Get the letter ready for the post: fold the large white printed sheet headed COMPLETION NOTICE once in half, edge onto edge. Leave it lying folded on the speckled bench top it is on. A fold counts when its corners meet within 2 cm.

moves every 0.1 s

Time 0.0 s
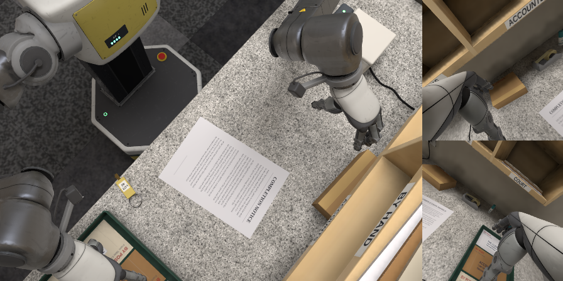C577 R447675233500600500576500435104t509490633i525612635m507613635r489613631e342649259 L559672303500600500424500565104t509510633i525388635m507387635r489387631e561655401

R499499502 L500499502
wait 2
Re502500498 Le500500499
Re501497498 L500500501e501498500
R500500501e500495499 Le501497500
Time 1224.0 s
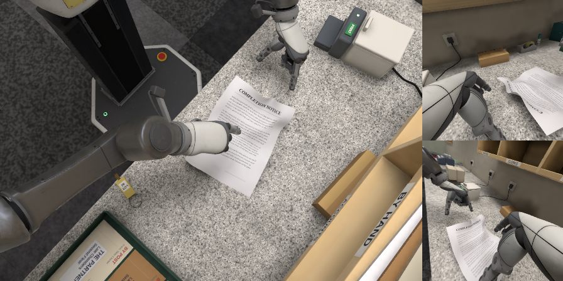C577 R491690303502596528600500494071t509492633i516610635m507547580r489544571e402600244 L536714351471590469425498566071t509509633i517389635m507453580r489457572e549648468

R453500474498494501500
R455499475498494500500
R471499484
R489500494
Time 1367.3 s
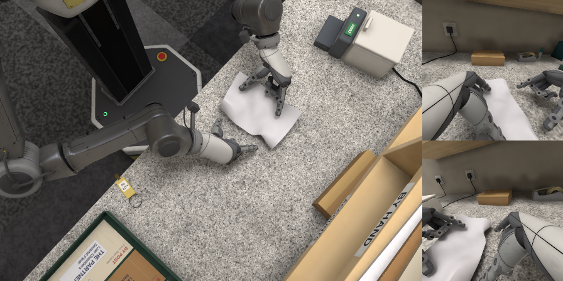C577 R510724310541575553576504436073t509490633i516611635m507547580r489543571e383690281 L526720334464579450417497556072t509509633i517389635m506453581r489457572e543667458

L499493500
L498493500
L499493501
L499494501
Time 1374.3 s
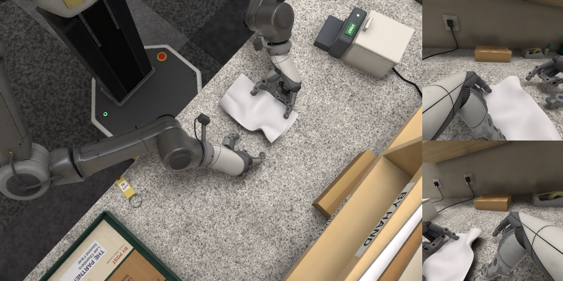C577 R518725303544574551577498436046t512508634i516593636m507547580r489543572e389689280 L535730334463579450417497556068t509508633i516394636m507453580r489456571e541669459

hold
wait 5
Li500499499
hold
hold
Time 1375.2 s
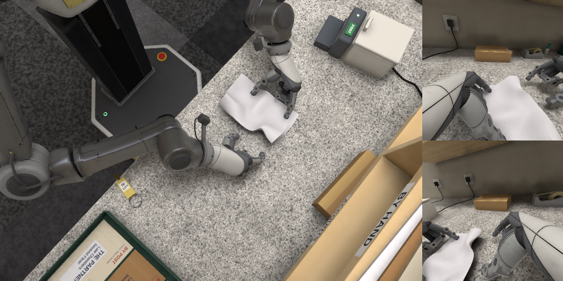C577 R518725303544574551577498436046t512508634i516593636m507547580r489543572e389689280 L535730334463579450417497556068t509508633i516394635m507453580r489456571e541669459

hold
Li500501501
Li500502501
Li500504501
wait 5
Li499503501
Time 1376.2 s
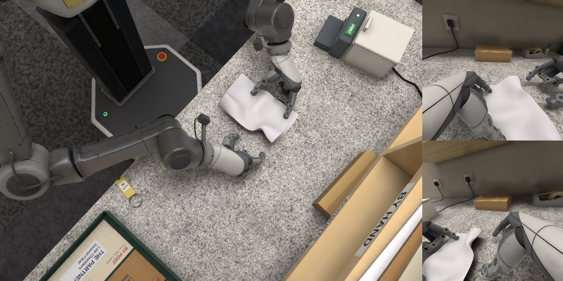C577 R518725303544574551577498436046t512508634i516593636m507547580r489543572e389689280 L535730334464579450417497556067t509508633i517396636m507453580r489456571e541669459

hold
Li499503500
Li499502500
Li499501500
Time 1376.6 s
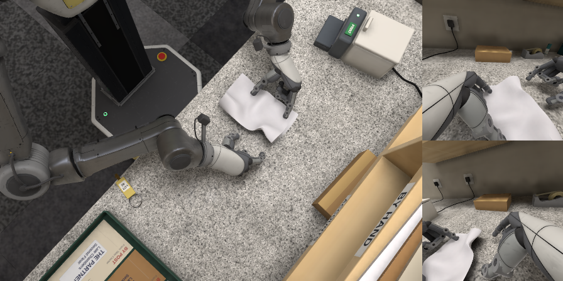C577 R518725303544574551577498436046t512508634i516593636m507547580r489543572e389689280 L535730334464579450417497556067t509508633i517396636m507453580r489456571e541669459

hold
hold
Li499500500
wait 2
Li499499499
hold
Li499498499
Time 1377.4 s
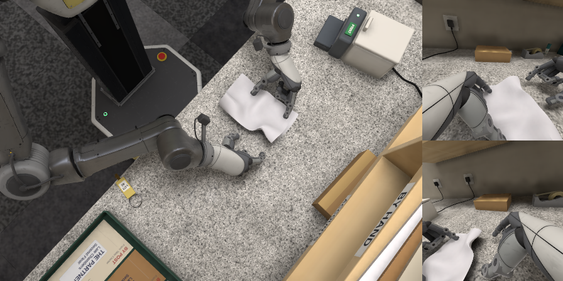C577 R518725303544574551577498436046t512508634i516593636m507547580r489543572e389689280 L535730334464579450417497556067t509508633i516396636m507453580r489456571e541669459

hold
Li499500500
Li500501500
Li500502501
hold
Li500503501
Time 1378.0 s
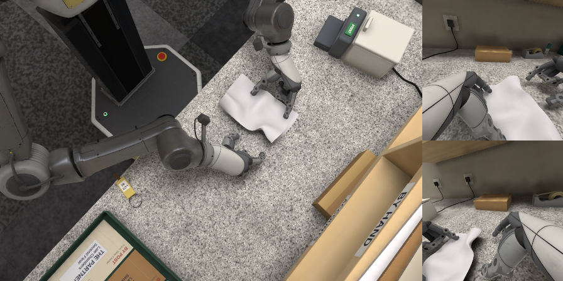C577 R518725303544574551577498436046t512508634i516593636m507547580r489543572e389689280 L535730334464579450417497556067t509508633i517396636m507453580r489456571e541669459

hold
Li500502500
hold
Li499501500
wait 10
Li499502500
hold
hold
hold
Li500503501
hold
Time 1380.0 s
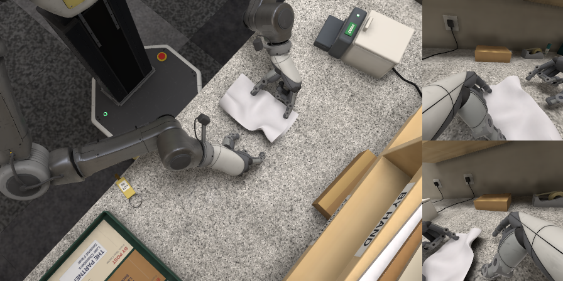C577 R518725303544574551577498436046t512508634i516593636m507547580r489543572e389689280 L535730334464579450417497556067t509508633i517396636m507453580r489456571e541669459

Li500504501
hold
Li499503500
Li499502500
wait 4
Li499503501
R500498502499499498500t500501500i500499500
R501494506496497493500t500503500i500496500m500500499r500500499 Li499503500
